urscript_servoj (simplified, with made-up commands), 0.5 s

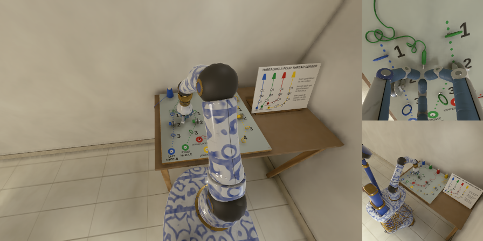R joints -7 32 1 103 -3 41 147, 539 62 812, 7 -1 -100, -73 -68 -4, 11, tips 0 -14 132, 11 6 131, -11 6 131. Torso joints 437. Base. Head -6 51. Camera 15 142 1455, 62 -7 -78, -11 -99 0
servoj([-0.1291, 0.5583, 0.0146, 1.7908, -0.0486, 0.7239, 2.5647])
rq_move(236)
set_thumb([0.000, -0.014, 0.132])
set_index([0.011, 0.006, 0.131])
set_middle([-0.011, 0.006, 0.131])
set_torso([0.437])
set_base([0.000, 0.000, 0.0000])
set_head([-0.1133, 0.8975])

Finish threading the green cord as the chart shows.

servoj([-0.1291, 0.5937, 0.0118, 1.8048, -0.0487, 0.6743, 2.5551])
rq_move(232)
set_thumb([0.000, -0.015, 0.133])
set_index([0.012, 0.007, 0.133])
set_middle([-0.013, 0.007, 0.133])
set_head([-0.1115, 0.8973])
